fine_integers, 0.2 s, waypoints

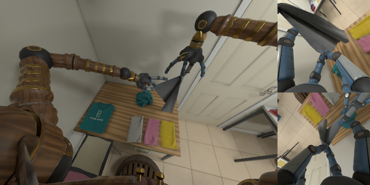R 671 -193 1380, 1 -3 -100, 100 -1 1, 0, tips 0 -4 178, 115 0 177, 5 14 184, -116 0 177. L 671 -16 1228, 31 -76 -57, -95 -21 -23, 0, tips 0 12 182, 116 0 177, -1 -6 182, -116 0 177. Base. Head 11 49. Camera 116 15 1772, 64 12 -76, 18 -98 0
67111,-19291,138026,22100,21914,-225,0,0,-380,17834,11491,4,17676,479,1389,18417,-11595,2,17655,67097,-1632,122767,18392,-16656,11633,0,0,1227,18247,11559,-11,17702,-66,-593,18182,-11561,-6,17690,0,0,0,1845,8549

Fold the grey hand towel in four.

66585,-20850,137648,22443,21565,-250,0,0,778,17158,11571,4,17669,14,-1490,16707,-11596,2,17644,66633,-2101,123916,18663,-18176,10561,0,0,-874,17040,11602,-11,17721,40,1825,16774,-11628,-6,17684,-1,-5,1,1844,8549
